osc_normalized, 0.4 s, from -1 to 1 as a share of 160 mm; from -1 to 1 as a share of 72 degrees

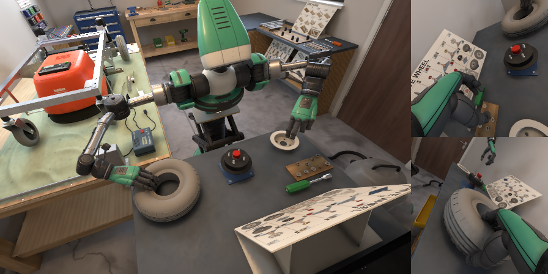R 439 -474 48, 11 31 -94, 33 88 33, 78, tips 16 5 125, 20 103 125, 4 92 126, -12 95 122, -28 94 107. L 527 112 184, 1 -1 -100, -65 76 -1, 44, tips 16 -17 124, 23 -76 125, 6 -76 125, -10 -40 66, -22 -39 59. Base. Camera 939 -349 690, -70 20 -69, 34 94 -7

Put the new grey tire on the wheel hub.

[-0.006, -0.002, 0.149, 0.000, 0.000, 0.000, -0.32, 0.000, 0.000, 0.000, 0.004, 0.011, 0.000, 0.000, 0.000, 0.000, 0.000, 0.000, 0.000, 0.000, 0.000, 0.000, 0.000, 0.000, 0.000, 0.000, 0.000, 0.000, 0.07, 0.000, 0.000, 0.000, 0.000, 0.000, 0.000, 0.000, 0.000, 0.000, 0.000, 0.000, 0.000, 0.000, 0.000, 0.000, 0.000, 0.000, 0.000]
